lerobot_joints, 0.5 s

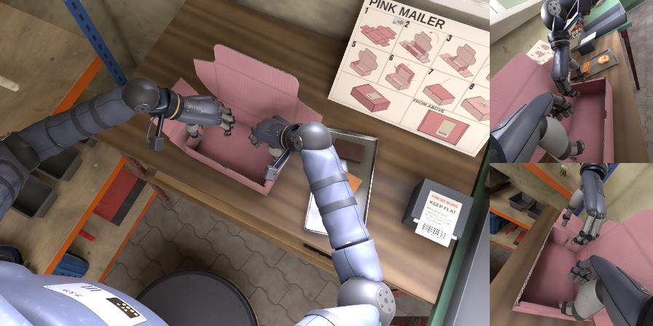R joints 52 28 -58 83 75 -63 -33, 564 -54 102, 1 2 -100, 29 96 2, 42, tips 15 19 124, 21 75 125, 4 75 126, -13 76 122, -27 77 109. L joints 42 35 -47 104 58 -66 -8, 531 79 139, 5 -5 -100, -56 83 -7, 53, tips 15 -13 124, 21 -81 125, 4 -81 125, -13 -81 121, -27 -83 109. Torso joints 767. Base. Camera 219 -228 981, 31 22 -93, 46 -89 -6
{"right_j1.pos": 52.0, "right_j2.pos": 28.0, "right_j3.pos": -57.9, "right_j4.pos": 83.5, "right_j5.pos": 75.4, "right_j6.pos": -63.1, "right_j7.pos": -32.8, "right_grip.pos": 44, "right_thumb_x.pos": 15.1, "right_thumb_y.pos": 18.5, "right_thumb_z.pos": 124.4, "right_index_x.pos": 21.1, "right_index_y.pos": 75.4, "right_index_z.pos": 125.4, "right_middle_x.pos": 3.5, "right_middle_y.pos": 75.4, "right_middle_z.pos": 125.6, "right_ring_x.pos": -12.5, "right_ring_y.pos": 76.0, "right_ring_z.pos": 121.9, "right_little_x.pos": -27.4, "right_little_y.pos": 77.3, "right_little_z.pos": 109.4, "left_j1.pos": 41.6, "left_j2.pos": 34.7, "left_j3.pos": -47.1, "left_j4.pos": 104.2, "left_j5.pos": 58.5, "left_j6.pos": -65.6, "left_j7.pos": -7.6, "left_grip.pos": 55, "left_thumb_x.pos": 15.1, "left_thumb_y.pos": -13.0, "left_thumb_z.pos": 124.5, "left_index_x.pos": 21.1, "left_index_y.pos": -80.6, "left_index_z.pos": 125.2, "left_middle_x.pos": 3.8, "left_middle_y.pos": -80.5, "left_middle_z.pos": 125.1, "left_ring_x.pos": -12.6, "left_ring_y.pos": -81.0, "left_ring_z.pos": 121.1, "left_little_x.pos": -27.2, "left_little_y.pos": -82.6, "left_little_z.pos": 109.0, "t1.pos": 767.0, "forward.pos": 0.0, "left.pos": 0.0, "turn_left.pos": 0.0}

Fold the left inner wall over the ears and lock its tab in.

{"right_j1.pos": 48.6, "right_j2.pos": 21.8, "right_j3.pos": -63.5, "right_j4.pos": 81.8, "right_j5.pos": 58.9, "right_j6.pos": -55.4, "right_j7.pos": -12.5, "right_grip.pos": 44, "right_thumb_x.pos": 14.4, "right_thumb_y.pos": 18.3, "right_thumb_z.pos": 124.4, "right_index_x.pos": 21.6, "right_index_y.pos": 76.1, "right_index_z.pos": 125.4, "right_middle_x.pos": 3.6, "right_middle_y.pos": 75.2, "right_middle_z.pos": 125.8, "right_ring_x.pos": -12.5, "right_ring_y.pos": 75.4, "right_ring_z.pos": 121.8, "right_little_x.pos": -27.4, "right_little_y.pos": 77.3, "right_little_z.pos": 109.3, "left_j1.pos": 46.1, "left_j2.pos": 43.3, "left_j3.pos": -40.6, "left_j4.pos": 87.1, "left_j5.pos": 88.5, "left_j6.pos": -73.3, "left_j7.pos": -47.4, "left_grip.pos": 55, "left_thumb_x.pos": 15.0, "left_thumb_y.pos": -12.9, "left_thumb_z.pos": 124.5, "left_index_x.pos": 21.1, "left_index_y.pos": -80.4, "left_index_z.pos": 125.2, "left_middle_x.pos": 3.8, "left_middle_y.pos": -80.7, "left_middle_z.pos": 125.0, "left_ring_x.pos": -12.6, "left_ring_y.pos": -81.9, "left_ring_z.pos": 121.6, "left_little_x.pos": -27.6, "left_little_y.pos": -83.2, "left_little_z.pos": 109.0, "t1.pos": 767.1, "forward.pos": 0.1, "left.pos": 0.0, "turn_left.pos": 0.0}
